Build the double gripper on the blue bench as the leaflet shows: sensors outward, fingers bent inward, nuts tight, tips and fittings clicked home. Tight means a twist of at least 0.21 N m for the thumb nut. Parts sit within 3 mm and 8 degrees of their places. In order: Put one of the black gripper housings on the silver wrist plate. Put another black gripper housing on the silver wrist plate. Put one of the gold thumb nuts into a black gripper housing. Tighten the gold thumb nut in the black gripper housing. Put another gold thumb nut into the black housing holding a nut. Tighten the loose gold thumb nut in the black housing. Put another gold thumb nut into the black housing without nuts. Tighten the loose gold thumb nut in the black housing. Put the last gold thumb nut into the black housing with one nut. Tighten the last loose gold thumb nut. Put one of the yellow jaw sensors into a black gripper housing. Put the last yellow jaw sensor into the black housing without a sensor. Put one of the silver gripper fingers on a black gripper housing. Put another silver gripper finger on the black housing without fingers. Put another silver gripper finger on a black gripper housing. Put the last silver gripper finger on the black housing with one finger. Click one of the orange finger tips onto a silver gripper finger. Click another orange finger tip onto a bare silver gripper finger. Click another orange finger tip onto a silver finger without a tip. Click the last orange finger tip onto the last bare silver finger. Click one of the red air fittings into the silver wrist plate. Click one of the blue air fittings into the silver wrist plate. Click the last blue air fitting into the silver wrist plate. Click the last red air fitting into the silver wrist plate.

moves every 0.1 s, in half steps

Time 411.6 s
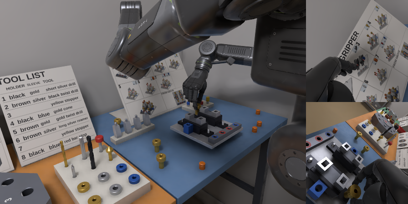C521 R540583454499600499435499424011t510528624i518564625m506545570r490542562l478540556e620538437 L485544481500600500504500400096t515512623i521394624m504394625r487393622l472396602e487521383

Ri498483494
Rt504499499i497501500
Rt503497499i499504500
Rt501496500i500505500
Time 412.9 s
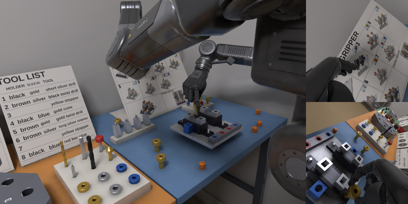C521 R540583454499600499435499424002t500535624i529559625m506545570r490542562l478540556e620538437 L485544481500600500504500400096t515512623i521394624m504394625r487393622l472396602e487520383

Rt515510498
Rt516510497i493487494
Rt516513496
Rt516514495i494486493
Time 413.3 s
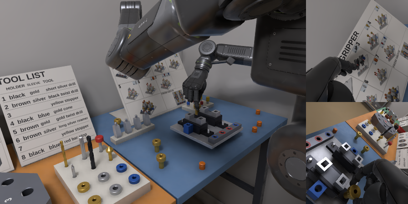C521 R540583454499600499435499424007t504531624i525561625m506545570r490542562l478540556e620538437 L484544481500600500504500400096t515512623i521394624m504394625r487393622l472396602e487521383

Rt515516495i494485494
Rt515517494
Ri497483494
Ri499482494
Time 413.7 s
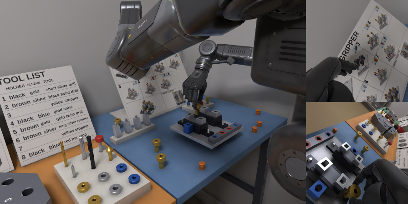C521 R540583454499600500435499424012t512528624i518564626m506545570r490542562l478540556e620538437 L485544481500600500504500400096t515512623i521394624m504394625r487393622l472396602e486521383

Rt503498500i497503500
Rt502495500i498505500
Rt500496500i501505500
Rt494498500i507502500
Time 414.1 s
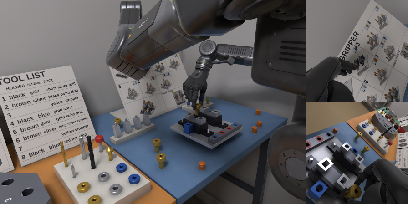C521 R541583454499600499435499424018t515524624i515569625m506545570r490542562l478540556e620538437 L485544481500600500504500400096t515512623i521394624m504394625r487393622l472396602e487521383

Rt487503500i512497500
Rt485507500i514493500
Rt490508500i510492500
Rt500511499i501490498
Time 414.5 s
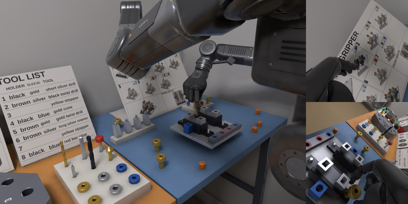C521 R540583454499600499435499424010t499529624i531564626m506545570r490542562l478540556e620538437 L485544481500600500504500400096t515512623i521394624m504394625r487393622l472396602e487520383

Rt509515498i494485496
Rt513517497i491482494
Rt515511499i493487496
Rt515510498i493487495
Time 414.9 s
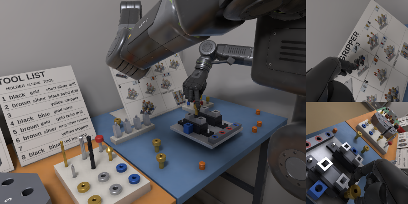C521 R540583454499600499435499424003t501534624i528559626m506545570r490542562l478540556e620538437 L485544481500600500504500400096t515512623i521394624m504394625r487393622l472396602e487521383

Ri493487494
Rt515513496
Rt515514495i493486493
Rt515516495
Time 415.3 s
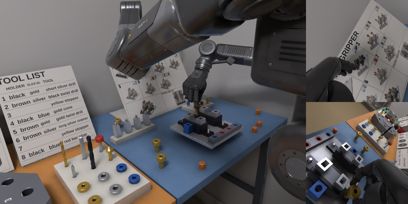C521 R540583454499600499435499424007t504531624i525561626m506545570r490542562l478540556e620538437 L484544481500600500504500400096t515512623i521394624m504394625r487393622l472396602e487521383

Rt515517494i495484493
Ri497483494
Rt512519494i499483494
R503498497t504499500i498502500
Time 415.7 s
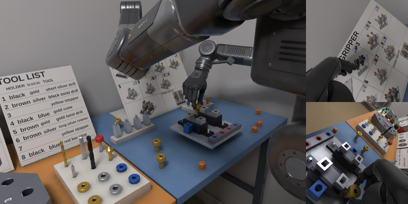C521 R540584454499600499435499424012t514528624i515564625m506545570r490542562l478540556e620538437 L484544481500600500504500400096t515512623i521394624m504394625r487393622l472396602e487521383

Rt502496500i500505500
Rt501496500i500505500
Rt496497500i504502500
Rt489501500i510499500
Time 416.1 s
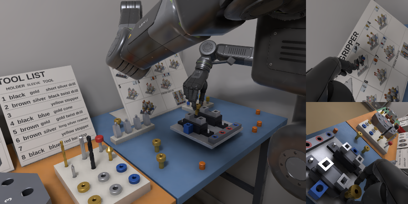C521 R541584454499600499435499424018t514524624i516569625m506545570r490542562l478540556e620538437 L485544481500600500504500400096t515512623i521394624m504394625r487393622l472396602e487521383

Rt485505500i514495500
Rt487508500i513493500
Rt496510499i505491499
Rt506513499i496487497
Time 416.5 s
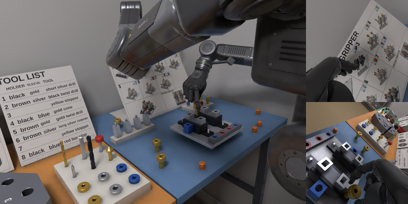C521 R540584454499600499435499424008t499531624i532563626m506545570r490542562l478540556e620538437 L485544481500600500504500400096t515512623i521394624m504394625r487393622l472396602e487520383

Rt512516497i491482494
Rt515511499i492486496
hold
Rt516511498i494487495
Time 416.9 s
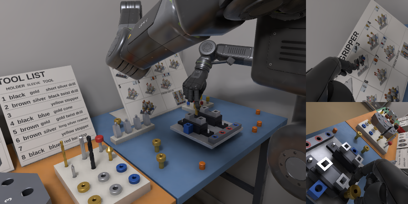C521 R540584454499600499435499424004t501534624i528560626m506545570r490542562l478540556e620538437 L485544481500600500504500400096t515512623i521394624m504394625r487393622l472396602e487521383

Rt515512497i494486494
Rt515514495i494486493
Rt515515495i494485493
Rt515516494i495484493
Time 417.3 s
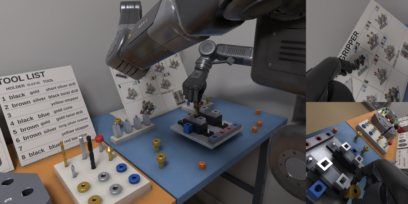C521 R540584454499600499435499424009t507530624i523563625m506545570r490542562l478540556e620538437 L484544481500600500504500400096t515512623i521394624m504394625r487393622l472396602e487521383

Rt513518494i495483494
Rt512519494i497483494
Rt504500500i496501500
Rt502497500i499503500
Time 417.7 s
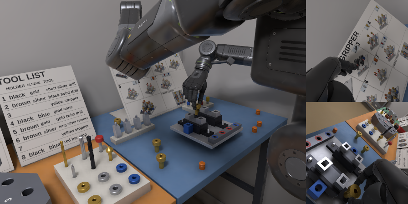C521 R540584454499600499435499424013t514527625i515565626m506545570r490542562l478540556e620538437 L485544481500600500504500400096t515512623i521394624m504394625r487393622l472396602e486521383

Rt502496500i500505500
Rt499497499i503503499
Rt492499500i508501500
Rt486504500i513496500
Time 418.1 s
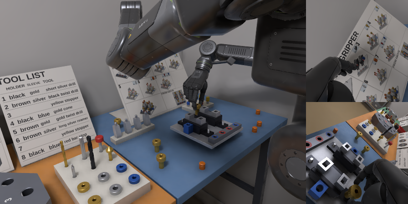C521 R541584454499600499435499424018t512524624i519569625m506545570r490542562l478540556e620538437 L485544481500600500504500400096t515512623i521394624m504394625r487393622l472396602e487521383

Rt485507500i513493500
Rt492509499i508492499
Rt502511499i499489498
Rt511515498i493484496
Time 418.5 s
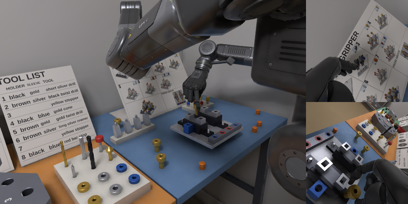C521 R540584454499600499435499424005t500533624i531560625m506545570r490542562l478540556e620538437 L484544481500600500504500400096t515512623i521394624m504394625r487393622l472396602e487520383

Rt513516497i491483494
Rt515511499i493487496
Rt515511498
Rt516511497i494487494
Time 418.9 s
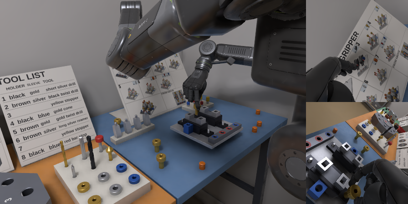C521 R540583454499600499435499424004t502533624i528560626m506545570r490542562l478540556e620538437 L485544481500600500504500400096t515512623i521394624m504394625r487393622l472396602e487521383

Rt515513496i493486493
Rt515514495i493486493
Rt515516495i494485494
Rt514517494i495484494
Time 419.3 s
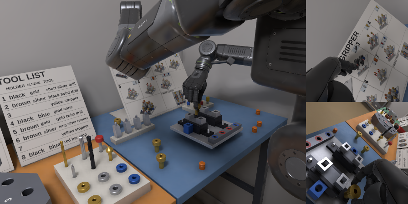C521 R540584454499600499435499424009t507529624i522563625m506545570r490542562l478540556e620538437 L485544481500600500504500400096t515512623i521394624m504394625r487393622l472396602e487521383

hold
Rt511519494
Rt504499500i498502500
Rt503496500i499505500
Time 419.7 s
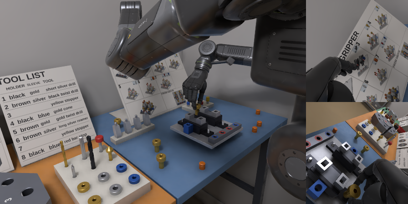C521 R540584454499600499435499424013t514527624i516565625m506545570r490542562l478540556e620538437 L484544481500600500504500400096t515512623i521394624m504394625r487393622l472396602e486521383

Rt501496500i500505500
Rt495498500i505502500
Rt488502500i511498500
Rt485506500i514494500
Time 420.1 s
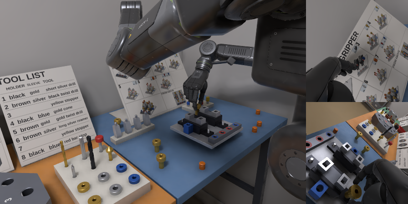C521 R541584454499600499435499424018t509524624i521569626m506545570r490542562l478540556e620538437 L485544481500600500504500400096t515512623i521394624m504394625r487393622l472396602e487521383

Rt489508500i511492500
Rt498510500i503491499
Rt507514498i495486496
Rt512517497i491482494
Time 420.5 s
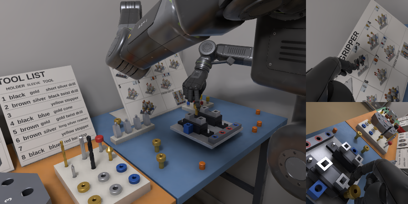C521 R540584454499600499435499424004t500533624i530560625m506545570r490542562l478540556e620538437 L484544481500600500504500400096t515512623i521394624m504394625r487393622l472396602e487520383

Rt515510498i493487495
R503498497i493487495
Rt515510498
Rt514512497i493487494
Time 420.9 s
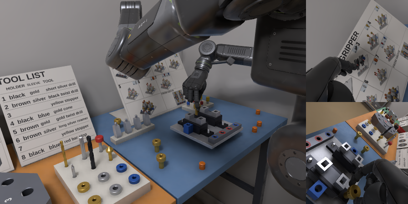C521 R540584454499600499435499424005t503532624i527560625m506545570r490542562l478540556e620538437 L484544481500600500504500400096t515512623i521394624m504394625r487393622l472396602e487521383

Rt515514496
Rt516515495i494486494
Rt515517494i495484493
Rt514518494i496483494
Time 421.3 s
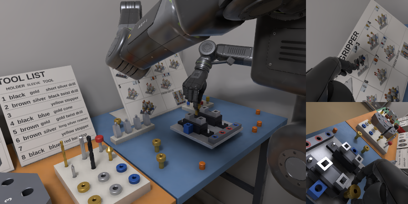C521 R540584454499600499435499424011t509529624i520564626m506545570r490542562l478540556e620538437 L484544481500600500504500400096t515512623i521394624m504394625r487393622l472396602e487521383

hold
Rt504499500i497501500
Rt503496500i498504500
Rt502495499i499505499
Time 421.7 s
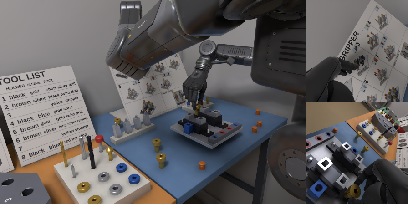C521 R540584454499600499435499424015t514526625i515567626m506545570r490542562l478540556e620538437 L485544481500600500504500400096t515512623i521394624m504394625r487393622l472396602e486521383

Rt498497499i503503499
Rt490500500i509500500
Rt486505500i514496500
Rt486508500i513493500
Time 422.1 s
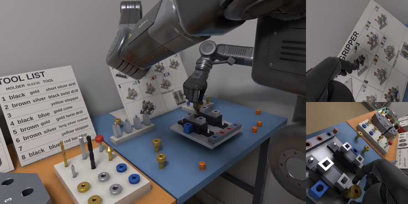C521 R541584454499600499435499424017t506525624i525568625m506545570r490542562l478540556e620538437 L485544481500600500504500400096t515512623i521394624m504394625r487393622l472396602e487520383

Rt493509500i506492500
Rt504512499i498488498
Rt512516498i492483495
Rt513516497i492483494
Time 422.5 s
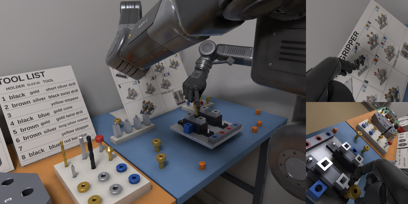C521 R540584454499600500435499424002t501534624i529559625m506545570r490542562l478540556e620538437 L484544481500600500504500400096t515512623i521394624m504394625r487393622l472396602e487520383

Rt515510499i493487496
Rt515510498i493487495
Rt516511497i493487494
Rt515513496i493486494
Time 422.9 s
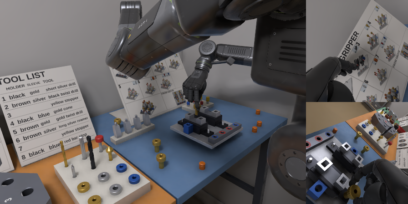C521 R540584454499600499435499424006t503532624i527560626m506545570r490542562l478540556e620538437 L484544481500600500504500400096t515512623i521394624m504394625r487393622l472396602e487521383

Rt515515495i493486493
Rt515516494
Rt514518494i496484494
Ri497483494
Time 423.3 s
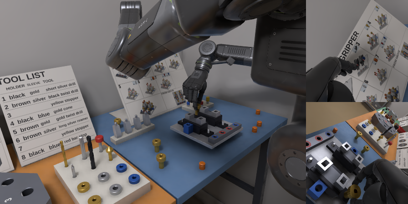C521 R540584454499600499435499424011t510528624i519564625m506545570r490542562l478540556e620538437 L485544481500600500504500400096t515512623i521394624m504394625r487393622l472396602e487521383

R503498497t511519494
Rt503498500i498503500
Rt502495500i500505500
Rt500496500i502505500
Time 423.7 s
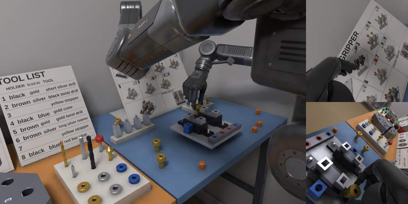C521 R540584454499600499435499424016t515525624i515567625m506545570r490542562l478540556e620538437 L485544481500600500504500400096t515512623i521394624m504394625r487393622l472396602e486521383

Rt494499500i507502500
Rt487503500i512497500
Rt485507500i514493500
Rt489508500i509492500
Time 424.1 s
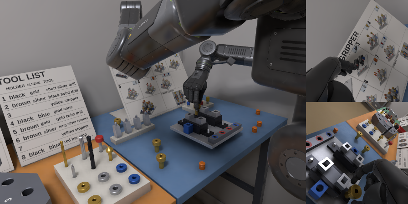C521 R541584454499600499435499424014t503526625i528566626m506545570r490542562l478540556e620538437 L485544481500600500504500400096t515512623i521394624m504394625r487393622l472396602e487520383

Rt499511499i501490498
Rt509515498i494485496
Rt513517497i491483494
Rt515510499i493487496
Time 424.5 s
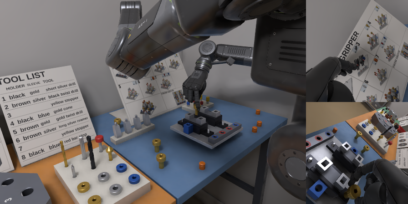C521 R540584454499600499435499424002t500535624i529559625m506545570r490542562l478540556e620538437 L485544481500600500504500400096t515512623i521394624m504394625r487393622l472396602e487520383

Rt515510498
Rt516511498i494487495
Rt516512497i493486494
Rt516514495i493486493
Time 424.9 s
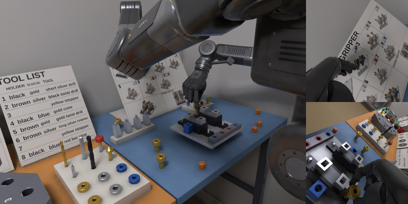C521 R540584454499600499435499424005t503532624i527560626m506545570r490542562l478540556e620538437 L484544481500600500504500400096t515512623i521394624m504394625r487393622l472396602e487521383

Ri494485493
Rt515517494i495484493
Ri496483494
Rt512519494
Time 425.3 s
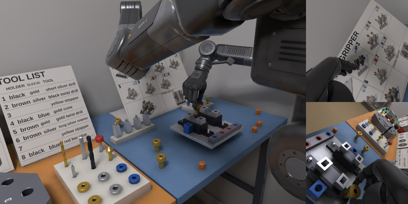C521 R540584454499600499435499424012t511528624i517564625m506545570r490542562l478540556e620538437 L484544481500600500504500400096t515512623i521394624m504394625r487393622l472396602e486521383

Rt504499500i498502500
Rt502496500i500504500
Rt501496500i500505500
Rt496497500i504503500
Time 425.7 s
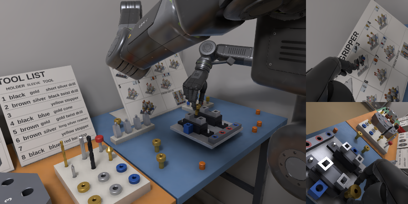C521 R540584454499600499435499424017t515525625i515568625m506545570r490542562l478540556e620538437 L485544481500600500504500400096t515512623i521394624m504394625r487393622l472396602e487521383

Rt489501500i510499500
Rt485505500i514495500
Rt487508499i513493499
Rt496509499i505491499
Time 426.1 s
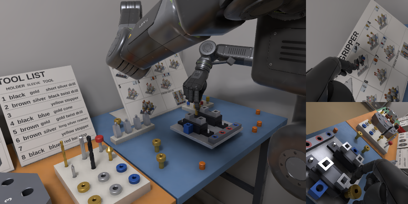C521 R540584454499600499435499424012t500528624i530565625m506545570r490542562l478540556e620538437 L485544481500600500504500400096t515512623i521394624m504394625r487393622l472396602e487520383

Rt506513499i496487498
Rt512516498i491482495
Rt515511499i493487496
hold
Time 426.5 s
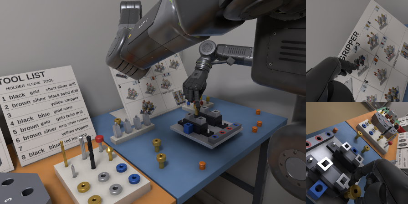C521 R540584454499600499435499424003t501534624i528559625m506545570r490542562l478540556e620538437 L485544481500600500504500400096t515512623i521394624m504394625r487393622l472396602e487521383

Rt515511498i494487495
Rt515512497i493487494
Rt515513495i493486493
Rt515515495i494485493
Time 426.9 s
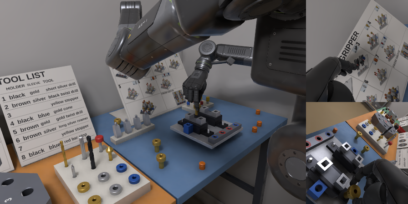C521 R540584454499600499435499424008t505530624i524562626m506545570r490542562l478540556e620538437 L484544481500600500504500400096t515512623i521394624m504394625r487393622l472396602e487521383

Rt515517494i495484493
Ri495484494
hold
Rt505500500i497501500
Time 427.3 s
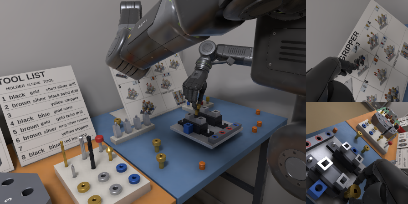C521 R540584454499600499435499424012t512528624i517564625m506545570r490542562l478540556e620538437 L485544481500600500504500400096t515512623i521394624m504394625r487393622l472396602e487521383

R503498497t503497500i499503500
Rt502496500i499505500
Rt499497499i502503499
Rt492499500i508501500
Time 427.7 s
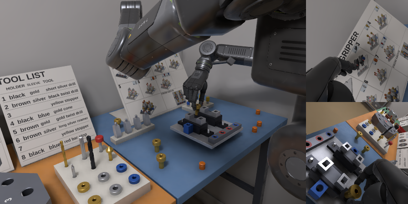C521 R541584454499600499435499424018t515524624i515569625m506545570r490542562l478540556e620538437 L485544481500600500504500400096t515512623i521394624m504394625r487393622l472396602e487521383

Rt486504500i513496500
Rt485507500i514493500
Rt492509500i508492500
Rt502512499i499489498
